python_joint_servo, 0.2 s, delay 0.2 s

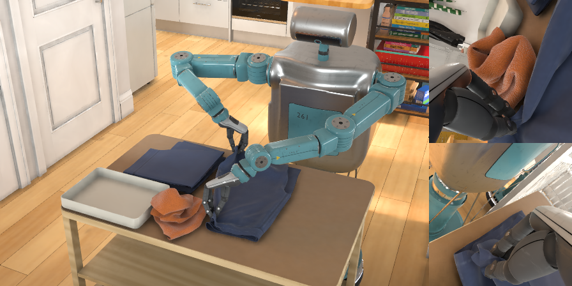R joints 84 84 -81 136 114 -65 -65, 302 -241 857, 0 0 -100, -31 95 0, 0, tips 14 37 126, 22 52 126, 3 52 127. L joints 90 -15 -84 36 71 -35 -28, 676 -162 836, 44 1 -90, -28 95 -13, 0, tips 15 -37 126, 23 -51 126, 5 -50 127. Torso joints 203. Base. Camera 1942 439 1829, -80 -38 -47, -43 91 0
right.servo_j([1.462, 1.468, -1.417, 2.377, 1.995, -1.141, -1.130])
right.gripper.move(0.000)
right.move_thumb(0.014, 0.037, 0.126)
right.move_index(0.022, 0.052, 0.126)
right.move_middle(0.003, 0.052, 0.127)
left.servo_j([1.563, -0.256, -1.471, 0.624, 1.240, -0.605, -0.482])
left.gripper.move(0.000)
left.move_thumb(0.015, -0.037, 0.126)
left.move_index(0.023, -0.051, 0.126)
left.move_middle(0.005, -0.050, 0.127)
torso.move(0.203)
base.move(0.000, 0.000, 0.000)

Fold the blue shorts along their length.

right.servo_j([1.479, 1.459, -1.399, 2.388, 2.011, -1.159, -1.108])
right.move_thumb(0.016, 0.056, 0.120)
right.move_index(0.020, 0.042, 0.122)
right.move_middle(0.004, 0.043, 0.123)
left.servo_j([1.570, -0.232, -1.468, 0.664, 1.239, -0.617, -0.475])
left.move_thumb(0.016, -0.057, 0.119)
left.move_index(0.020, -0.039, 0.121)
left.move_middle(0.005, -0.042, 0.123)
